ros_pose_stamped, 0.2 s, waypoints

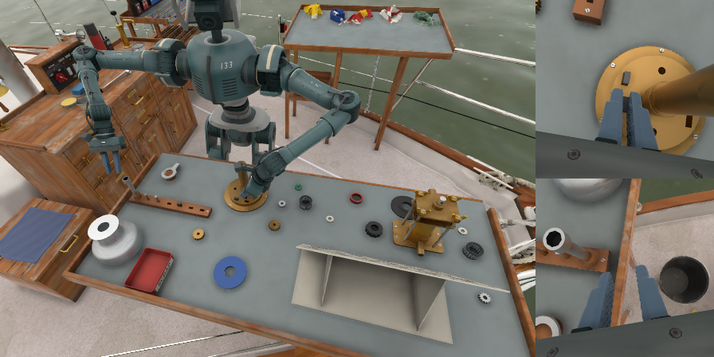R 478 -299 1011, 52 19 -83, 34 -94 0, 25. L 439 196 962, -1 -56 -83, -100 1 0, 7. Base. Camera 998 475 1724, -63 -21 -75, -26 96 -5
right_pose: {position: {x: 0.4778, y: -0.2988, z: 1.0107}, orientation: {x: -0.943, y: -0.166, z: -0.283, w: 0.048}}
right_gripper: {position: 0.0251}
left_pose: {position: {x: 0.4389, y: 0.1958, z: 0.9624}, orientation: {x: 0.675, y: -0.677, z: 0.205, w: 0.209}}
left_gripper: {position: 0.0067}
base: {forward: 0.0000, left: 0.0000, turn_left: 0.000}

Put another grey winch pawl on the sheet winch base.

right_pose: {position: {x: 0.4779, y: -0.2986, z: 1.0104}, orientation: {x: -0.943, y: -0.166, z: -0.283, w: 0.048}}
left_pose: {position: {x: 0.4368, y: 0.1952, z: 0.9524}, orientation: {x: 0.676, y: -0.676, z: 0.205, w: 0.208}}
left_gripper: {position: 0.0000}
